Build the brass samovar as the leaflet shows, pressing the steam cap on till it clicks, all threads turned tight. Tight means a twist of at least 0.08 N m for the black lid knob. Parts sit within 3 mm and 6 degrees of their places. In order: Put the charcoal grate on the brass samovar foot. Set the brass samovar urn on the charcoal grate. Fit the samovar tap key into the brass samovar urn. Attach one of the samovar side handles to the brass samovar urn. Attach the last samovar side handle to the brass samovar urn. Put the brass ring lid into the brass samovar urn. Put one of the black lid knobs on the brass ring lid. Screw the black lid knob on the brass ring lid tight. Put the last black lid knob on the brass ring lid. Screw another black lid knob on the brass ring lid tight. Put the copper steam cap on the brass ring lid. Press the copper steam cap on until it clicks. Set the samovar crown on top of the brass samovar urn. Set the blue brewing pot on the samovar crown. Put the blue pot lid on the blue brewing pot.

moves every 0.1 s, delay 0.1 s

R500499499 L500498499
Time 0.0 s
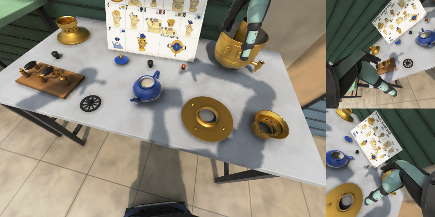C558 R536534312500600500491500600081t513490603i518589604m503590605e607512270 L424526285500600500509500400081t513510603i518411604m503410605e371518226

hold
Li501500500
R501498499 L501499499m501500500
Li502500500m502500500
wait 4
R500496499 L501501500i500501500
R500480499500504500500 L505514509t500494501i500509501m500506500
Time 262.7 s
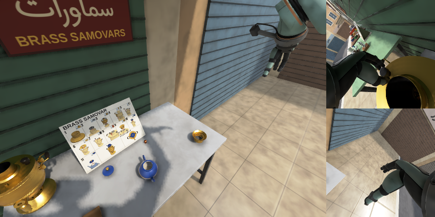C537 R596542361500600500581499558081t513490603i518589604m503590605e607512279 L332625304500600500584500554028t513481605i520441606m506441606e368572244

Lt500495500i500506500m500506500
Lt500499500i500502500m500501500
Lt500493498i499504498m499503498
Lt501487496i499507497m499506497
Lt501483495i499509497m499508497
Lt501484495
hold
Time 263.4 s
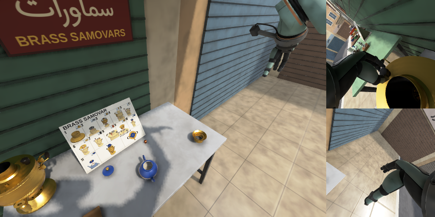C537 R596542361500600500581499558081t513490603i518589604m503590605e607512279 L332625304500600500584500554018t513476604i520445605m505446605e368572244

hold
L501498499500514500500
L501498499500536500500
L500498498500549500500
L500498498500554500500
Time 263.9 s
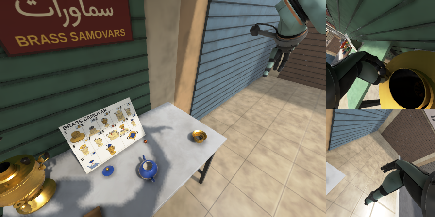C537 R596542361500600500581500558081t513490603i518589604m503590605e607512279 L332625304500600500598500521018t513476604i520445605m505446605e366571237

L501498498501555500500
L501498499501554499500
L501498499500552499500
L501498499500549500500
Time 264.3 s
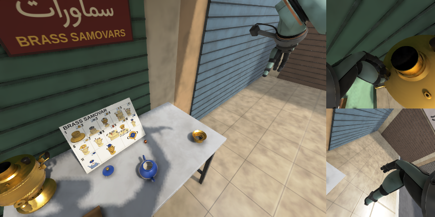C537 R596542361500600500581499558081t513490603i518589604m503590605e607512280 L332625305501600499582499443018t513476604i520445605m505446605e363560222

L501498499501546500500e500499490
L500497500501544500500e501523492
L499497499501544500500e503541497
L499498499500548500500
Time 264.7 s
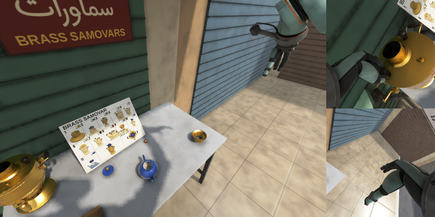C537 R596541361500600500581499558081t513490603i518589604m503590605e606512280 L332624304500600499527499404018t513476604i520445605m505446605e363560217

L501499499500551500500
L504498499501537500500
L505497498501515501500i498510497
hold
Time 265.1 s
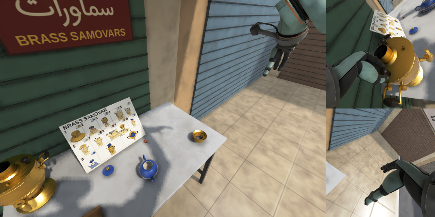C537 R596541361501600500581499558081t513490603i518589604m503590605e607512279 L333625304501600500468500405018t513476604i520445605m505446605e366574224

hold
L502498498500500500500
hold
hold
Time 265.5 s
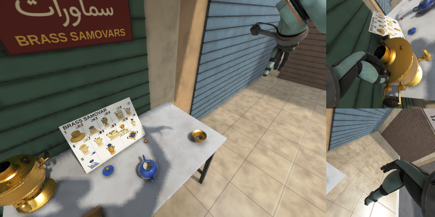C537 R596541361500600500581499558081t513490603i518589604m503590605e607512279 L333625304500600500468500405018t513476604i520445605m505446605e365574224

Lt501487496i499508498m500506498
Lt500494499i499503499m500502499
Lt500501500i500499500m500499500
Li500499500m500499500
Lt500501500i500498500m500498500
Lt500502500i500498500m500498500
Lt500503500i500497500m500496500
Lm500497500
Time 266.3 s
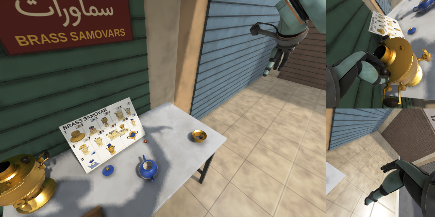C537 R596541361500600500581499558081t513490603i518589604m503590605e606512279 L333625304500600500468500405023t513479605i520443605m505444605e365574224

hold
Li500498500m500499500
L501498499500498500500
L500498499499481500500
